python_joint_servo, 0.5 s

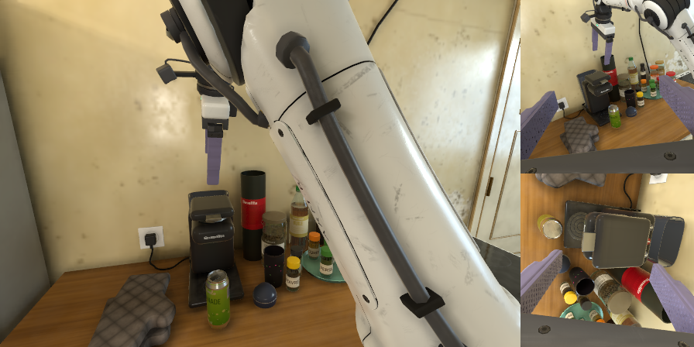R joints 153 -10 124 72 32 74 88, 495 -481 1329, 34 -26 -90, 64 -65 42, 111. L joints 76 32 7 134 -75 87 30, 266 85 1427, 31 -95 -9, -95 -31 -3, 128. Torso joints 406. Camera 118 -79 1428, 51 -83 -23, -85 -52 0
right.servo_j([2.669, -0.166, 2.169, 1.251, 0.553, 1.286, 1.528])
right.gripper.move(0.111)
left.servo_j([1.333, 0.555, 0.128, 2.343, -1.309, 1.518, 0.518])
left.gripper.move(0.128)
torso.move(0.406)

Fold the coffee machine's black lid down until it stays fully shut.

right.servo_j([2.671, -0.170, 2.168, 1.256, 0.555, 1.289, 1.526])
right.gripper.move(0.128)
left.servo_j([1.332, 0.555, 0.128, 2.344, -1.310, 1.517, 0.518])
